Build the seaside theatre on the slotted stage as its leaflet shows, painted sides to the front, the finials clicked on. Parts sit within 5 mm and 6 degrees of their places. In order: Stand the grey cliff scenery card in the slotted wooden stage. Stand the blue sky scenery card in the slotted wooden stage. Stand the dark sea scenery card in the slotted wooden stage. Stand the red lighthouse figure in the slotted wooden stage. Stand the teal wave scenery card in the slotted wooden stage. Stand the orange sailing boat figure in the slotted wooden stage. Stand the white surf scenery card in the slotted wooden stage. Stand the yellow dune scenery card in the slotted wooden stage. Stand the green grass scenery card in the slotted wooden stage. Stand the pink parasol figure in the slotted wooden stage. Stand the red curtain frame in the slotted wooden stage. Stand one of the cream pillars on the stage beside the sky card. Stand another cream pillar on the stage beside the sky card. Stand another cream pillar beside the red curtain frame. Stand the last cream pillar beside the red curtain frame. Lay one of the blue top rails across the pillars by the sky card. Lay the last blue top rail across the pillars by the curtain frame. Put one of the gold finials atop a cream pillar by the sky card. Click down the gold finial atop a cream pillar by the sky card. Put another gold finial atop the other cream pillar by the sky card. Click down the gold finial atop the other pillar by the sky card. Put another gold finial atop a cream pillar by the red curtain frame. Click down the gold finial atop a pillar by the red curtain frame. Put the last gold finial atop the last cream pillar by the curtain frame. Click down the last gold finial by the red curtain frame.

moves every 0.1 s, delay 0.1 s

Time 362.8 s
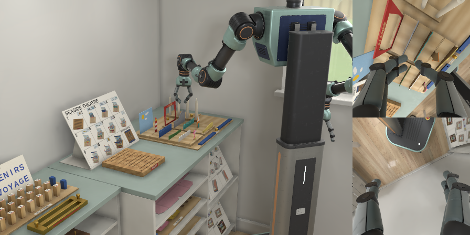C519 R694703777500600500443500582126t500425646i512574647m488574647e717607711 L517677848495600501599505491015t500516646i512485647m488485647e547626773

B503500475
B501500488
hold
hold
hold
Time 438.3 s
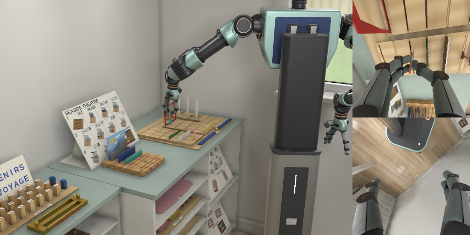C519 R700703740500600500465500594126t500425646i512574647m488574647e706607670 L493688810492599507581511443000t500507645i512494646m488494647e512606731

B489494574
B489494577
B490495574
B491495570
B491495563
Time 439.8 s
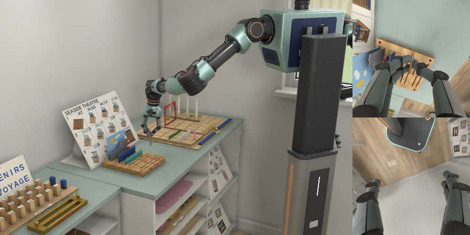C519 R692703755500600500432500573126t500425646i512574647m488574647e723607693 L473688741490599503597511477000t500507644i512494646m488494647e521606676

L485496486499504500500
L474494477499507499500
L467493471499510499500
L463491466499512500500
L465492466500512500500
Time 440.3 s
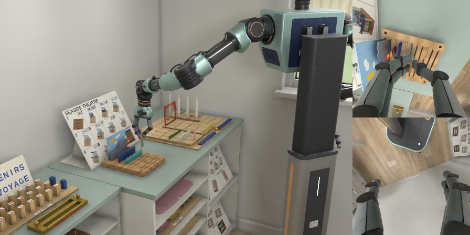C519 R692703755500600500432500573126t500425646i512574647m488574647e723607692 L459685729491600503593509464000t500507644i512494646m488494647e516597674

L469501472501510500500
L475512481501507501500
L484520488500504501500
L491522492499503501500t500471481m500528483
L497516495
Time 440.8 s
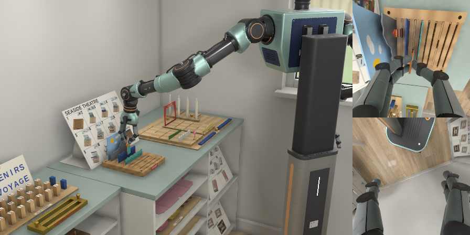C519 R692703755500600500432500573126t500425646i512574647m488574647e723607693 L448692719492600505588510453000t500507645i512494646m488494647e516602680

L500507498
hold
hold
hold
hold
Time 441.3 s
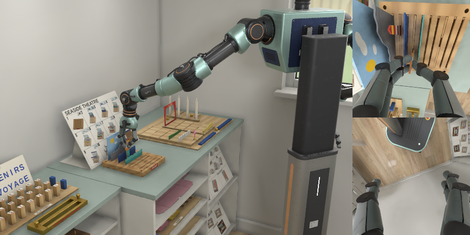C519 R692703755500600500432500573126t500425646i512574647m488574647e723607693 L447694719491599505588510453000t500507645i512494646m488494647e517603681

hold
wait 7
L500499501
L500501502500501501500
L500504502500502502500
L500505501
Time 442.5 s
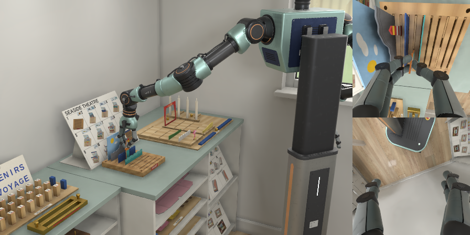C519 R692703755500600500432500573126t500425646i512574647m488574647e723607693 L447695719490599505587511452000t500507645i512494646m488494647e517604682

L501505501
L501505501
L501505500
L501504500
L501505500
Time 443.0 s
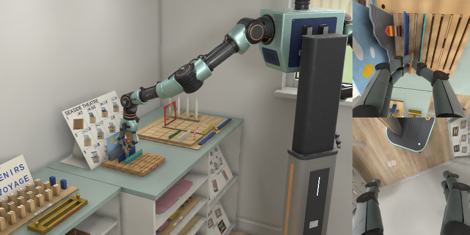C519 R692703755500600500432500573126t500425646i512574647m488574647e723607693 L447698719489599505587512451000t500507645i512494646m488494647e518606685

L501505500
L502506500
L501504500
L501504500
hold
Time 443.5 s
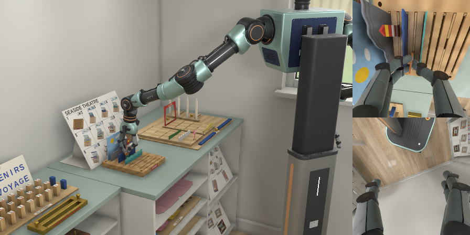C519 R692703755500600500432500574126t500425646i512574647m488574647e723607692 L447701719489599505587512451000t500507645i512494646m488494647e518608687

hold
hold
Lt500473483i500522488m500527484
Lt500486493i500511495m500514493
Lt500501500i500500501m500500501
Lt500501500i500498500m500498500
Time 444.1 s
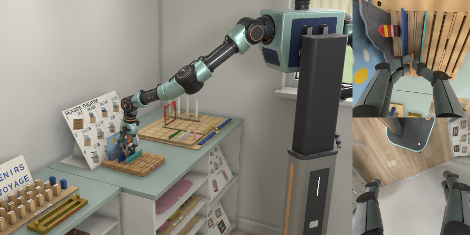C519 R692703755500600500432500573126t500425646i512574647m488574647e723607693 L447701719489599505587512451000t500509645i512493646m488494647e518608687

Lt500502500i500497500m500497500
Lt500503499i500496499m500496499
Lt500506500i500494500m500492499
Lt500506500
Lt500503501m500496500
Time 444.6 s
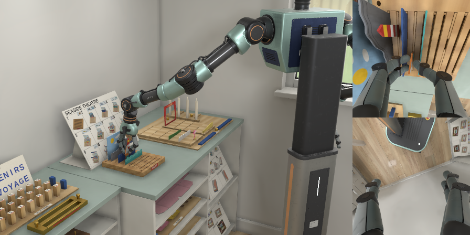C519 R692703755500600500432500573126t500425646i512574647m488574647e723607692 L447701719489599505587512451011t500515645i512487646m488486646e518608688

hold
hold
L501493500
L500486500
L500479500
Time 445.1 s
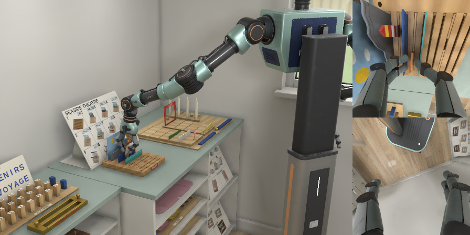C519 R692703755500600500432500573126t500425646i512574647m488574647e723607692 L447699719489599505587512451013t500516646i512486646m488485647e518607685

L501474500
L505476504
L510482511
L518488523
L526493534
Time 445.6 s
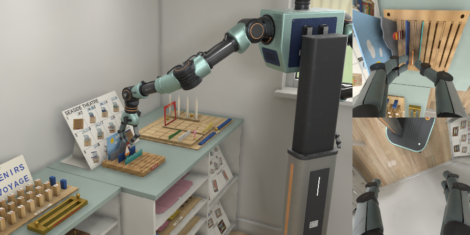C519 R692703755500600500432500574126t500425646i512574647m488574647e723607693 L450689724489599505587512451013t500516646i512485646m488485647e516601678

L534497543500499500500
L537501545
L538503545
L538505543
L539506542
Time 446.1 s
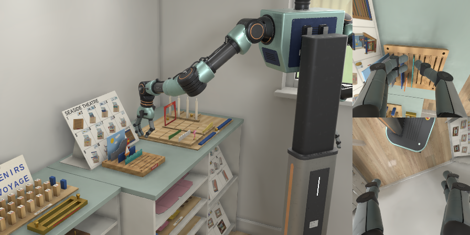C519 R692703755500600500432500573126t500425646i512574647m488574647e723607692 L469690746489599504587512452013t500516646i512485646m488485647e522611683

L539507542500499500500
L539507543
L539507543
L540507543501499499500
L539507543
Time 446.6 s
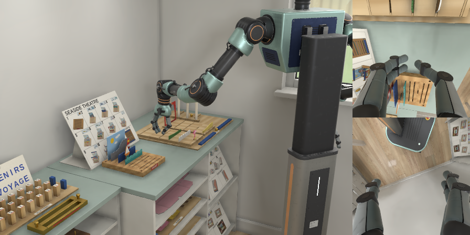C519 R692703755500600500432500573126t500425646i512574647m488574647e723607692 L489694769490599505588511453013t500516646i512485646m488485647e536626698

L538507542
L539507543
L539507542500499499500
L539507542
L534506536
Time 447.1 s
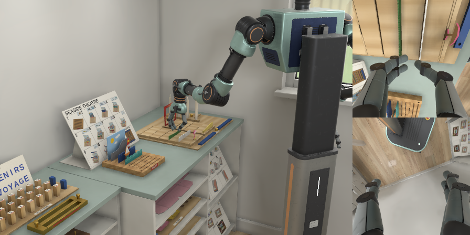C519 R692703755500600500432500573126t500425646i512574647m488574647e723607692 L509698791491599505588510455013t500516646i512485646m488485647e551632718

L527505529
L516503517
L509501508
L503499502
hold
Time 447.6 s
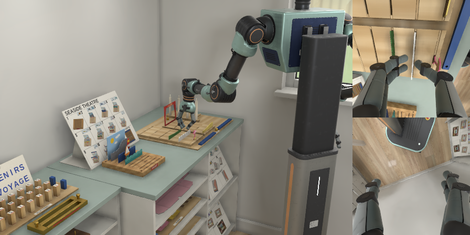C519 R692703755500600500432500573126t500425646i512574647m488574647e723607692 L517700800491599505588510454013t500516646i512485646m488485647e558632726

hold
L500500499
Lt500501500i500499500m500499500
L500503498
L501508497
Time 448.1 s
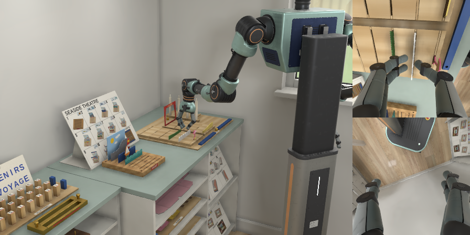C519 R692703755500600500432500573126t500425646i512574647m488574647e723607692 L517701800491599505588510454015t500516646i512485646m488485647e557632726

L501514497
L501517498
L501516499
L501513499
L501507499
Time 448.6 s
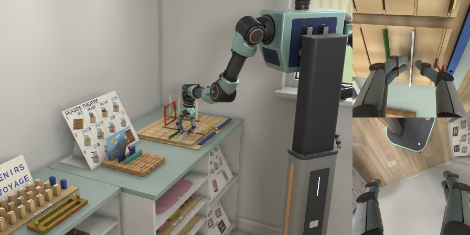C519 R692703755500600500432500573126t500425646i512574647m488574647e723607692 L517709799491599505588510455015t500516646i512485646m488484647e558632728

hold
L501500499
hold
hold
L500499499
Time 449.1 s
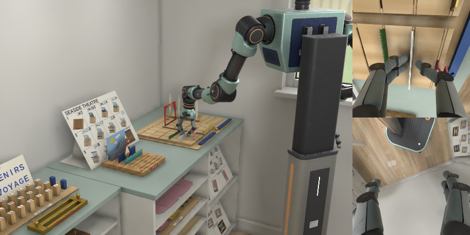C519 R692703755500600500432500573126t500425646i512574647m488574647e723607692 L517709799491599505588510455015t500516646i512485646m488484647e558632728

hold
L499500498
hold
hold
Lt500499500i500501500m500501500
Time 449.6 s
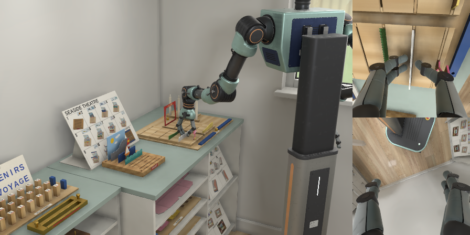C519 R692703755500600500432500573126t500425646i512574647m488574647e723607693 L517710799491599505588510455015t500516646i512485646m488484647e558632727

Lt500495500i500505500m500505500
hold
Lt500495500i500505500m500505500
Lt500495500i500505500m500506500
Lt500495500i500505500m500505500
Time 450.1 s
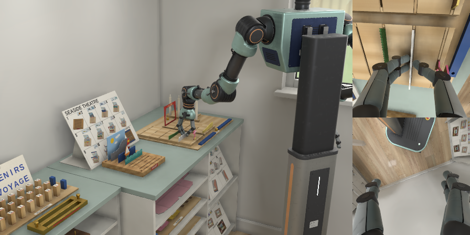C519 R692703755500600500432500573126t500425646i512574647m488574647e723607693 L517710799491599505588510455003t500510646i512490647m488490647e558632727

Lt500495500i500505500m500506500
Lt500493497i500505498m500506498
Lt500482489i500514492m500515492
L500497499t500471480i500522487m500523486
L500492499t500470479i500524486m500524485
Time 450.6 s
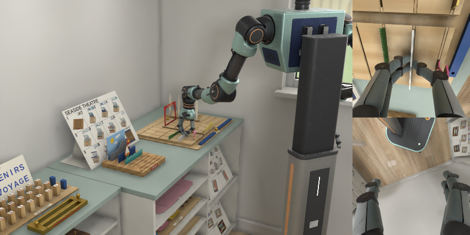C519 R692703755500600500432500573126t500425646i512574647m488574647e723607693 L517709799491599505588510454000t500507645i512493646m488493646e558632727

L501485499m500524486
L501479499t500471481
L497479495m500525486
L492482489
L484490477499500500500
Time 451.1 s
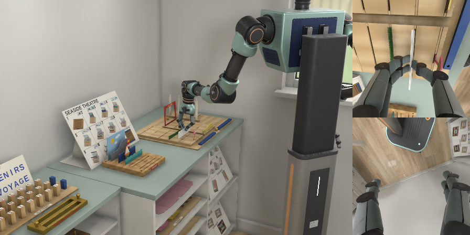C519 R692703755500600500432500573126t500425646i512574647m488574647e723607693 L516701797491599505588511455000t500507644i512493646m488493646e557633723

L475496465499500501500
L470500457
L467501453500501501500
L466500450499501501500
L466499450
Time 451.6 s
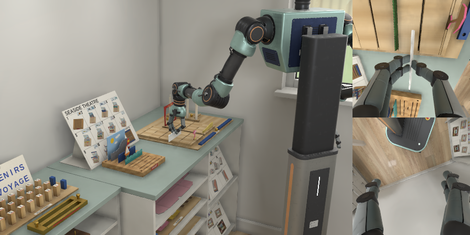C519 R692703755500600500432500573126t500425646i512574647m488574647e723607693 L500700775489599504588512454000t500507644i512493646m488493646e545631704

L466497452499500501500
L466497453499500502500
L466497452
L467497452499501501500
L467498452499501501500
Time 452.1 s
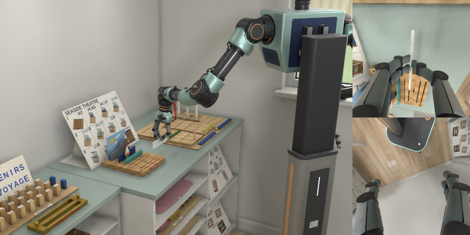C519 R692703755500600500432500573126t500425646i512574647m488574647e723607693 L482699750487599502587513453000t500506644i512493646m488493646e531620685

L466499451499500502500
L466500452
L467502454499500501500
L471504460
L476505467
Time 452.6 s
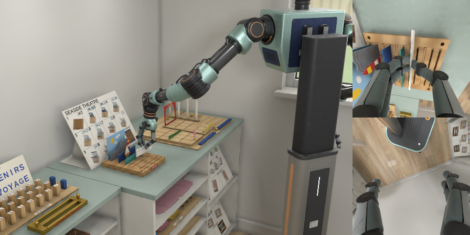C519 R692703755500600500432500573126t500425646i512574647m488574647e723607693 L464700726485599501587514453000t500506644i512493646m488493646e523608674

L486504480500501501500
L494502491
hold
L501499500
hold
hold
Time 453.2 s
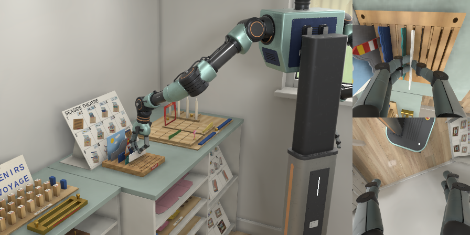C519 R692703755500600500432500573126t500425646i512574647m488574647e723607693 L460702720484599501586514452000t500506644i512493646m488493646e522606674

hold
hold
hold
L502498502
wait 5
Lt500472482i500524486m500525485
hold
hold
L502500501500500501500
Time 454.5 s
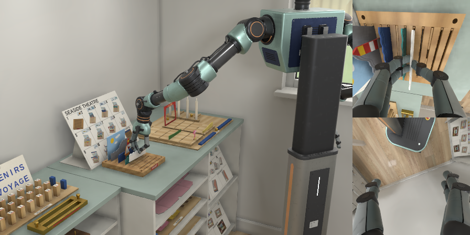C519 R692703755500600500432500573126t500425646i512574647m488574647e723607692 L460702721484599501586514452000t500507644i512493646m488493646e522606674

L502502502501500503500
L502504502502501504500
L502504501
L501504500
L500504500
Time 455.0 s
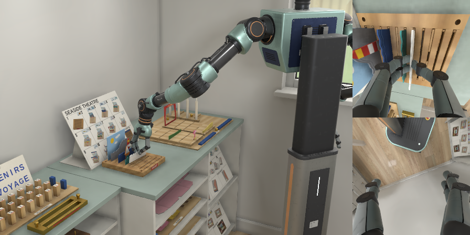C519 R692703755500600500432500573126t500425646i512574647m488574647e723607693 L460704721481598503585518451000t500507644i512493646m488493646e523608673

L501504501
L502503503
L502502503
L502502501502500499500
L501503500504500498500
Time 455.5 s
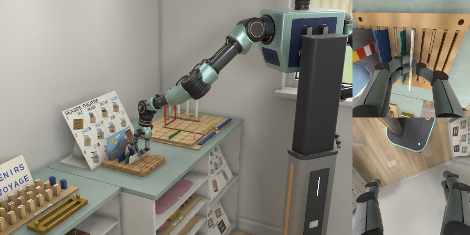C519 R692703755500600500432500573126t500425646i512574647m488574647e723607693 L460706721481598504586518452000t500507644i512493646m488493646e524609675

L501504500504500498500
L501504500503500499500
L501504500502500499500
L502505501502500499500
L502503501
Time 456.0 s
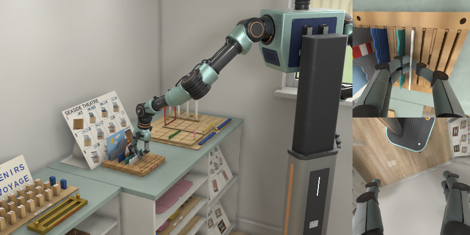C519 R692703755500600500432500573126t500425646i512574647m488574647e723607693 L460708721483598509586519452000t500507644i512493646m488493646e524610675

L501499501500500500500
hold
hold
hold
hold
hold
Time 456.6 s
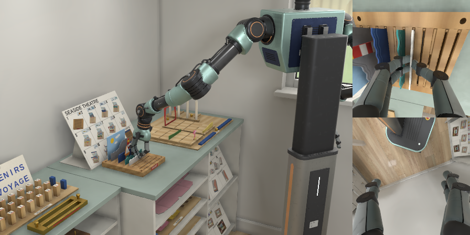C519 R692703755500600500432500573126t500425646i512574647m488574647e723607693 L460708721483598509586519452000t500507644i512493646m488493646e524610675

L502499502t500480488i500518491m500518490
L503498502t500494497i500505498m500506498
Lt500501500i500499500m500499500
L503498501t500502500i500498500m500498500
L503498501t500503500i500497500m500497500
L503498501t500504500i500496500m500496500
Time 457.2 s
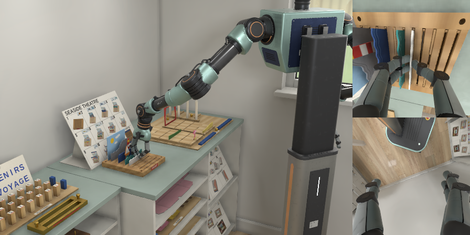C519 R692703755500600500432500573126t500425646i512574647m488574647e723607693 L460708721483598509586519452002t500509645i512490647m488491647e524609674

L503498500t500505500i500495499m500495499
L503497499t500505501i500495500m500494500
L502490499i500498500m500495500
L502483500499499500500m500498500
L506484505499498499500
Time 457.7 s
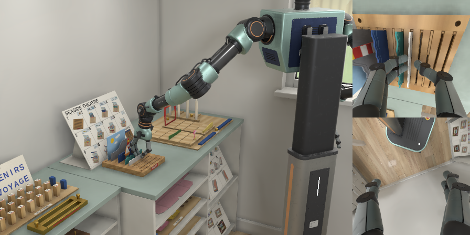C519 R692703755500600500432500573126t500425646i512574647m488574647e723607692 L461705721483598509586519452014t500515645i512485646m488484647e523606671

L513489510500497499500m500501500
L522493519500495499500m500501500
L530495527500494499500
L535497533500493498500
L536498535499493498500
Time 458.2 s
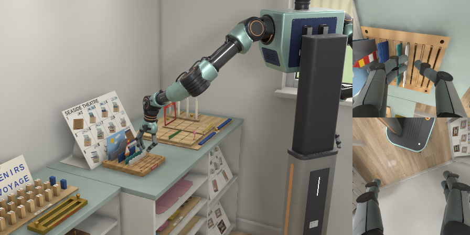C519 R692703755500600500432500573126t500425646i512574647m488574647e723607692 L471701730484598507590517459014t500515646i512485646m488485646e525608671

L535499534499493499500
L531499532500494499500
L524499524500496499500
L516499516500498499500
L509499508
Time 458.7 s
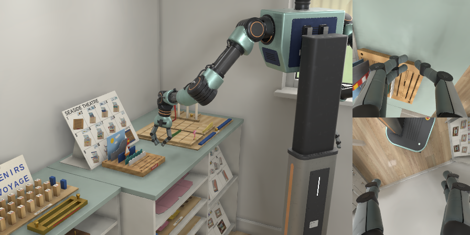C519 R692703755500600500432500573126t500425646i512574647m488574647e723607692 L486701745486599505594515469014t500515646i512485646m488485646e532618677

L503499502500499500500
L500499500
hold
hold
hold
B502499496
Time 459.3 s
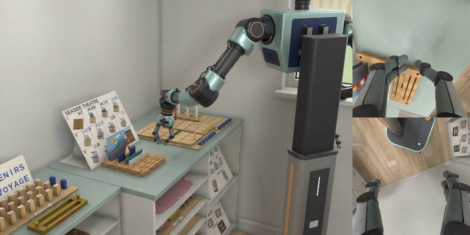C519 R692703755500600500432500573126t500425646i512574647m488574647e723607692 L488701746486599504594515470014t500515646i512485646m488485646e533619677

B507496484
B515491466
B522486450
B528482439
B530480432
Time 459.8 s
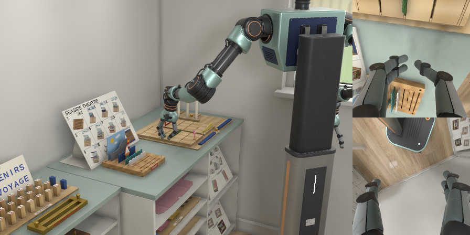C519 R699703757500600500443500582126t500425646i512574647m488574647e722607692 L495701775487599507589515457014t500515646i512485646m488485646e531619702

B530481433
B527482437
B522486449
B515490464
B507496483
